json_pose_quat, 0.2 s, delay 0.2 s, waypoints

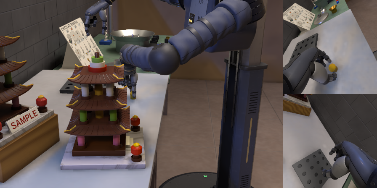R 438 -320 260, 0 0 -100, 100 6 0, 35, tips 16 12 125, 15 81 126, 6 43 74, -10 40 66, -21 39 59. L 330 -143 29, -10 1 -100, 11 99 0, 23, tips 15 -20 125, 15 -73 125, 6 -44 75, -10 -40 66, -21 -39 60. Base. Camera 793 1238 540, -32 -89 -34, -94 34 0
{"right": {"position": [0.438, -0.320, 0.260], "rotation": [0.000, -0.687, -0.727, -0.001], "gripper": 0.035, "thumb": [0.016, 0.012, 0.125], "index": [0.015, 0.081, 0.126], "middle": [0.006, 0.043, 0.074], "ring": [-0.010, 0.040, 0.066], "little": [-0.021, 0.039, 0.059]}, "left": {"position": [0.330, -0.143, 0.029], "rotation": [0.049, -0.053, -0.997, -0.002], "gripper": 0.023, "thumb": [0.015, -0.020, 0.125], "index": [0.015, -0.073, 0.125], "middle": [0.006, -0.044, 0.075], "ring": [-0.010, -0.040, 0.066], "little": [-0.021, -0.039, 0.060]}, "base": [0.000, 0.000, 0.000]}

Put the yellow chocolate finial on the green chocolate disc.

{"right": {"position": [0.437, -0.320, 0.260]}, "left": {"position": [0.330, -0.142, 0.018], "rotation": [0.053, -0.053, -0.997, -0.003], "index": [0.015, -0.073, 0.126], "ring": [-0.010, -0.041, 0.066], "little": [-0.021, -0.039, 0.059]}, "base": [0.001, 0.000, 0.001]}
